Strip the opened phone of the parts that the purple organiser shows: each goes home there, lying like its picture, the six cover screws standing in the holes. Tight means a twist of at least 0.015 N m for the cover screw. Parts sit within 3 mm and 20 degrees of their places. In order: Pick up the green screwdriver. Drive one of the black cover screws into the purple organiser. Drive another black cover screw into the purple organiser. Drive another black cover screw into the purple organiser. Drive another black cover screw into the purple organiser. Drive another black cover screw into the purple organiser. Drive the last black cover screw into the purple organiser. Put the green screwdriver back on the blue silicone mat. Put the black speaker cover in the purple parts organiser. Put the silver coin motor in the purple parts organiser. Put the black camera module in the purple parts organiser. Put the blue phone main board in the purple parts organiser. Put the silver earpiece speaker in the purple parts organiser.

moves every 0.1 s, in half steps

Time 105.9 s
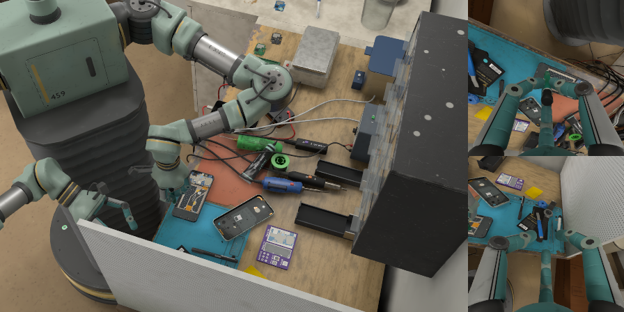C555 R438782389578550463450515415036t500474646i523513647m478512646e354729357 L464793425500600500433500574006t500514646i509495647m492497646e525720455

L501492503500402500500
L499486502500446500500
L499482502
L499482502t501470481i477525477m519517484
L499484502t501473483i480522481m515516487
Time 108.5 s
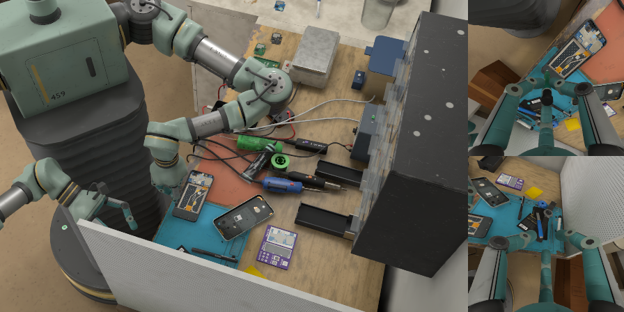C555 R438782389578550463450515415036t500474646i523513647m478512646e354729357 L463791426500600500567500574006t500514646i509495647m492497646e525724457

L498498506500646500500
L499498504500646500500e497524508
L499498504500646500500
L499496504500646500500e496530509
L501496506500646500500
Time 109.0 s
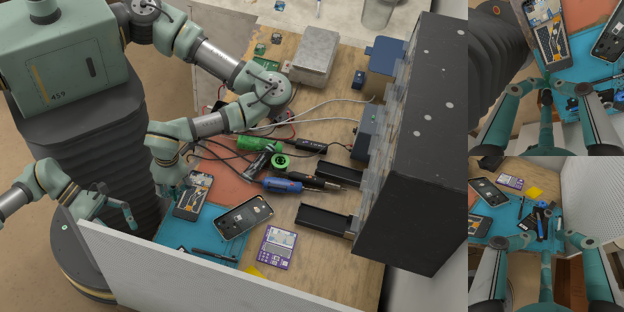C555 R438782389578550463450515415036t500474646i523513647m478512646e354729357 L463791427500600500597500477006t500514646i509495647m492497646e525729459

L502496504500646500500
L502498504498646499500e497528512
L501498503500646500500
L502498501500646500500
L503498499500646500500e496534514
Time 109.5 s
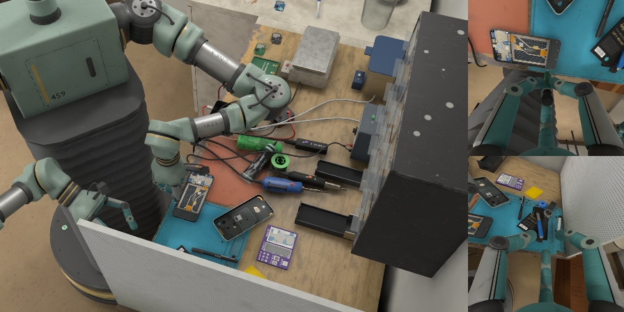C555 R438782389578550463450515415036t500474646i523513647m478512646e354729357 L464791427500600500526500404006t500514646i509495647m492497646e524734461

L503498499500646500500
L502498501500646500500
L501498498500644500500
L501498498500646500500e489536510
L499498497500646500500
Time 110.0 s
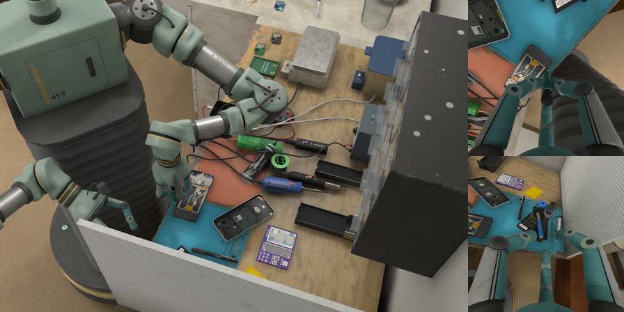C555 R438782389578550463450515415036t500474646i523513647m478512646e354729357 L464791426500600500428500430006t500514646i509495647m492497646e523740463

L498498499500638500500
L498500499499598502500
L499502502499552502500
hold
Lt501470480i476525476m519517483
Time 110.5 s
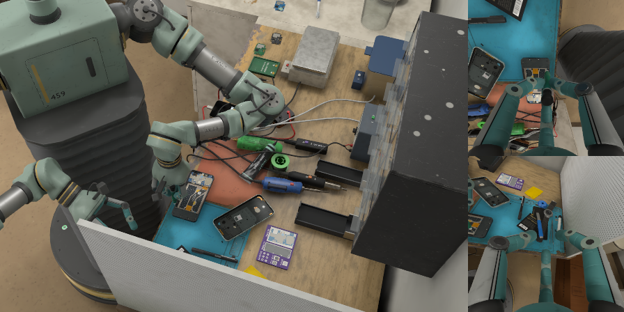C555 R438782389578550463450515415036t500474646i523513647m478512646e354729357 L464792426500600500403500477006t500514646i509495647m492497646e521746465

Lt501474483i480522481m515516487
Lt501473483
Lt501473483
Lt501472482
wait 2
L497500501
L497502501
L497506501
L499508502500492500500
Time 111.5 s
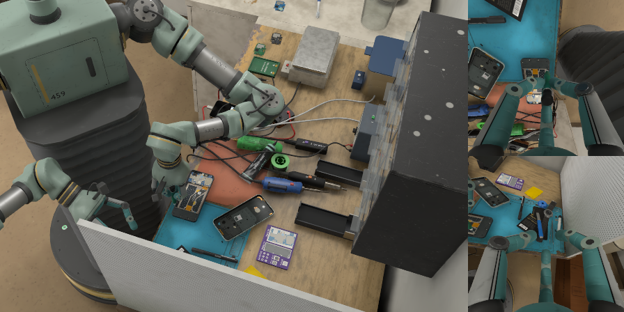C555 R438782389578550463450515415036t500474646i523513647m478512646e354729357 L464792426500600500403500477006t500514646i510495647m492497646e521746465

L499506504500454500500
L498502506501408498500e507488497
L498498506501372498500
L497498505500358500500t501471481i478523479m517517485
L498498503498354499500t501468478i475524475m521518481e510472492
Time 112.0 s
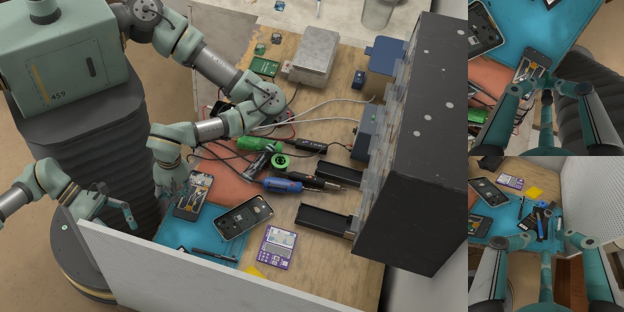C555 R438782389578550463450515415036t500474646i523513647m478512646e354729357 L464793426500600500434500424006t500514646i510495647m492497646e522743464

L496498502498354499500t501467476i471525471m524520477
L496496502500354500500t501466476i470526469m526521476
L495496504500354500500t501466476e505474489
L496496502500354500500t501466475
L494498501500354500500
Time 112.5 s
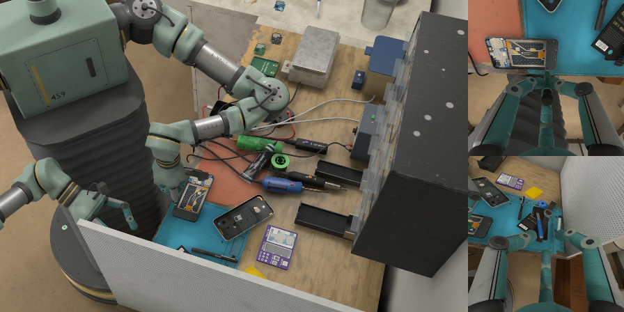C555 R438782389578550463450515415036t500474646i523513647m478512646e354729357 L464793427500600500524500403006t500514646i509495647m492497646e524737462

L496498499500354500500e502478489
L496498499500354500500
L496498499500354500500
L496498499500354500500
L497496498500354500500e502480489
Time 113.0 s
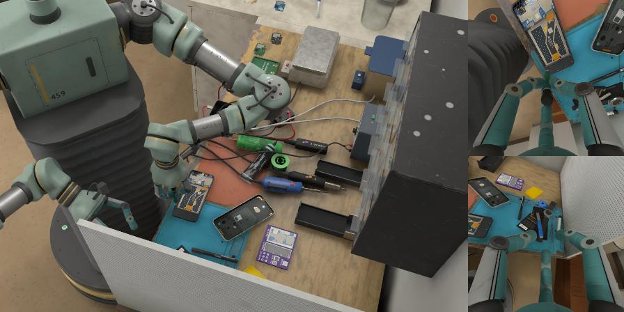C555 R438782389578550463450515415036t500474646i523513647m478512646e354729357 L463794426500600500599500485006t500514646i509495647m492497646e524732460

L498496496500354500500
L499498497500354500500
L499496497500354500500
L501498498500354500500e503480495
L501496498500354500500
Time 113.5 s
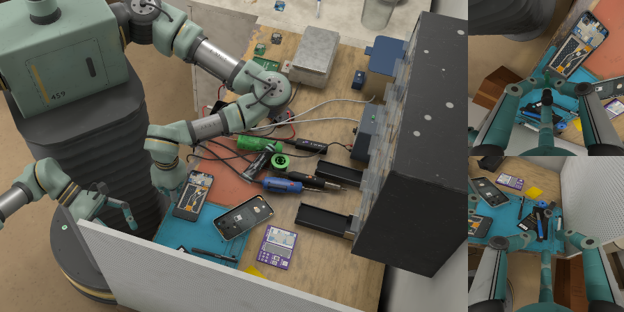C555 R438782389578550463450515415036t500474646i523513647m478512646e354729357 L463793425500600500561500579006t500514646i509495647m492497646e524727457

L502498501500354500500
L503496499500354500500e502482497
L502498501500354500500
L503498502500354500500
L502498504500354500500e503484499
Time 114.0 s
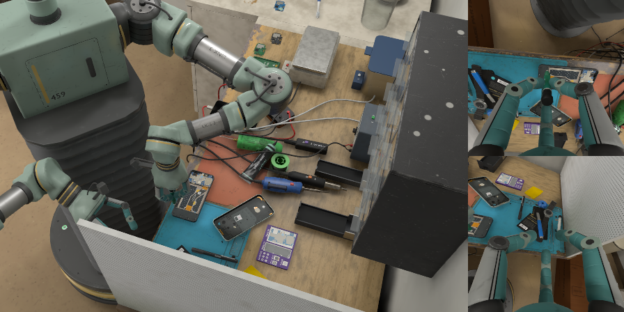C555 R438782389578550463450515415036t500474646i523513647m478512646e354729357 L464793425500600500460500591006t500514646i509495647m492497646e525723456

L502496504498362499500
L501490503498402499500
L501484503500448500500
L499482502
L499484502500496500500t501470481i476525477m519517484
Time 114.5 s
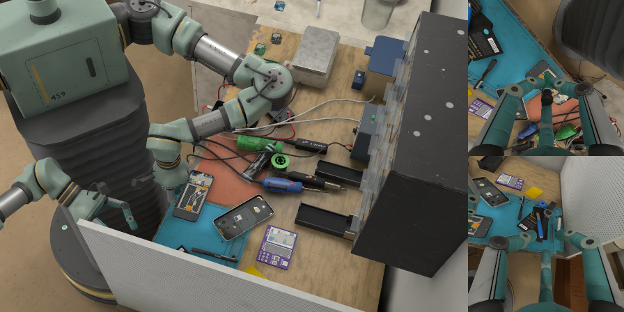C555 R438782389578550463450515415036t500474646i523513647m478512646e354729357 L464792425500600500413500548006t500514646i509495647m492497646e525719456

L499486502t501473483i480522481m515516487
L499486502t501473483
L499488502t501473484
Lt501472482
hold
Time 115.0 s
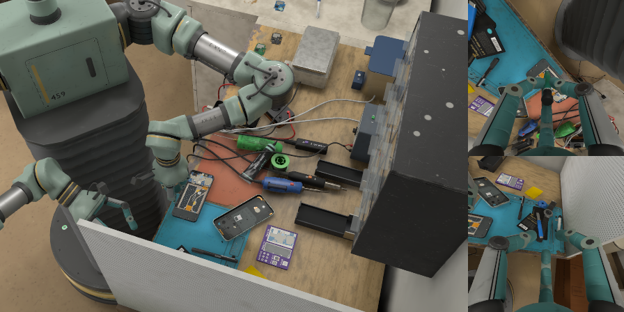C555 R438782389578550463450515415036t500474646i523513647m478512646e354729357 L464790425500600500412500548007t500515646i510495647m492497646e525717456

hold
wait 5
L496504502500548500500
L494510501500596500500e499528504
L494510501500634500500e498536506
L494504501500644500500t501469479i476523477m519518483e498534506
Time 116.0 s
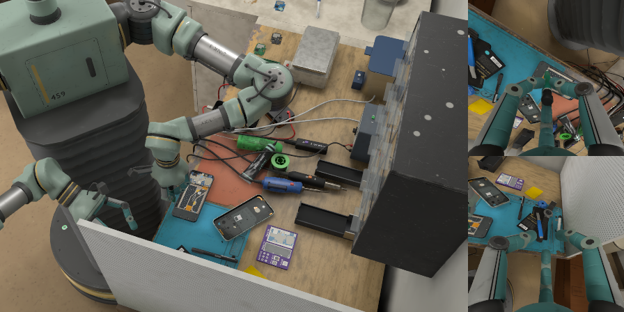C555 R438782389578550463450515415036t500474646i523513647m478512646e354729357 L464791425500600500440500580007t500515646i510495647m492497646e525720456

L496500502500644500500t501467476i473525473m522519480
L496498502500646500500t501465475i470526469m525521476
L495498504500646500500t501466475e498524506
L495498504500646500500t501466476
L497498505500646500500t501466475
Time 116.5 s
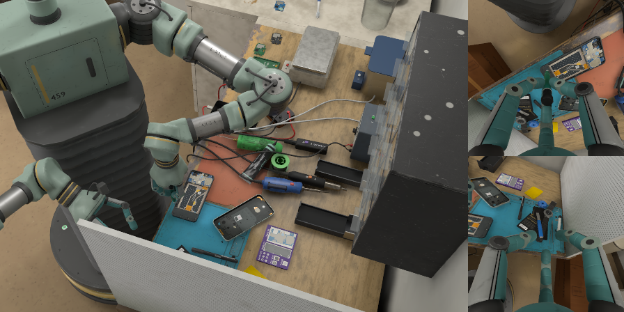C555 R438782389578550463450515415036t500474646i523513647m478512646e354729357 L463791426500600500541500591006t500514646i509495647m492497646e525725457

L497498505500646500500e497526508
L498496506498646499500
L498496506500646500500
L499496504500646500500e498528511
L499498504500646500500
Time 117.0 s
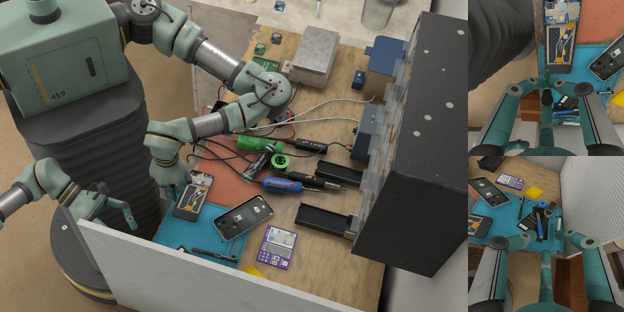C555 R438782389578550463450515415036t500474646i523513647m478512646e354729357 L463791426500600500600500508006t500514646i509495647m492497646e524730459

L501498503500646500500
L502498504500646500500e497530512
L502498504498646499500
L502498504498646499500
L501498503498646499500e494532513
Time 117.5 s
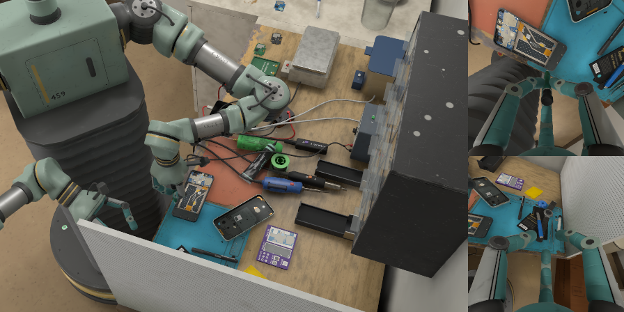C555 R438782389578550463450515415036t500474646i523513647m478512646e354729357 L463791427500600500564500423006t500514646i509495647m492497646e524736462

L502498501500646500500
L502498501500646500500
L503498499500646500500e491534511
L501498498500646500500
L501498498500646500500e486540507
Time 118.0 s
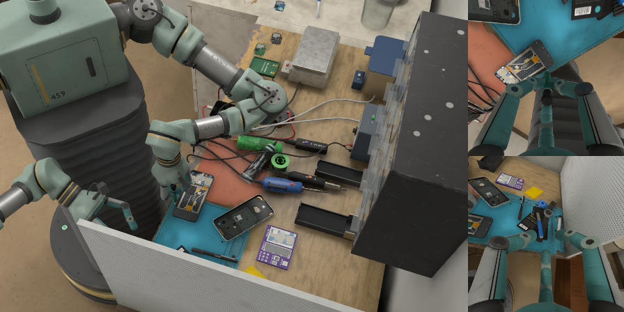C555 R438782389578550463450515415036t500474646i523513647m478512646e354729357 L464791427500600500454500411006t500514646i509495647m492497646e522743464

L499496497500646500500
L498498499500638500500
L498500499498598499500
L499502502498552499500
hold
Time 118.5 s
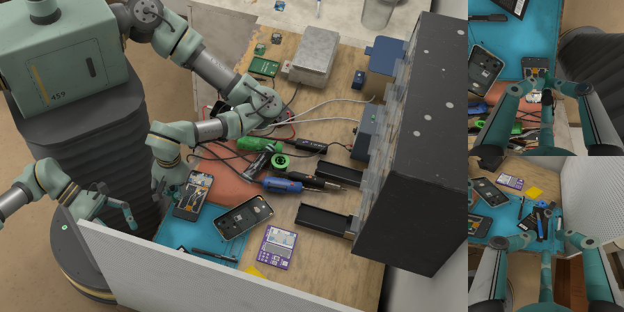C555 R438782389578550463450515415036t500474646i523513647m478512646e354729357 L464792426500600500403500476006t500514646i509495647m492497646e520749465

Lt501470480i476524476m519517483
Lt501473483i480522481m515516487
Lt501473483
L499498502t501473483
Lt501472482
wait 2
L499500502
hold
L499504502
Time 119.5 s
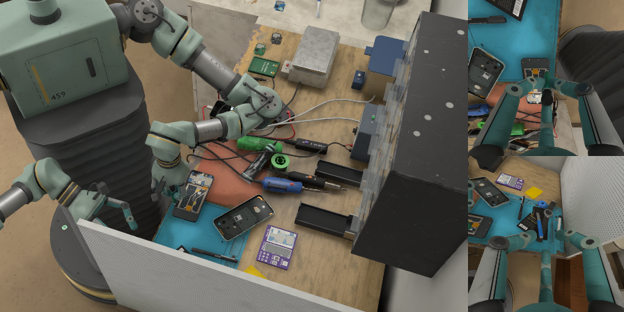C555 R438782389578550463450515415036t500474646i523513647m478512646e354729357 L464792426500600500403500477006t500514646i510495647m492497646e520749465

L499506502500492500500e494514506
L498506503500452500500e499504504
L498502503500406500500
L498498506500372500500
L498498506500358500500t501471481i477523479m517517485e513470494
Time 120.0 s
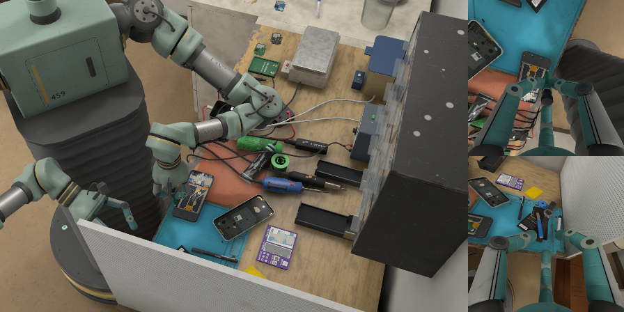C555 R438782389578550463450515415036t500474646i523513647m478512646e354729357 L464793426500600500415500448006t500514646i510495647m492497646e520748465

L497498505500356500500t501469479i474524475m521518482
L495498504500354500500t501467477i471525471m524520478
L493496503500354500500t501466476i470526469m525521476e509472489
L493496503500354500500t501466476
L494496501500354500500t501466476
